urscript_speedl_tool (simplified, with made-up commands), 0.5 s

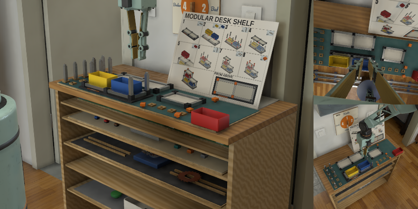R -69 392 1760, 0 100 1, 73 0 -69, 22. Camera 558, 0 32 95, 100 1 0

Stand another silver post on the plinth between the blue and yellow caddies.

speedl(in_tool([0.016, -0.238, 0.008, 0.00, -0.01, 0.00]), a=5)
rq_move(228)
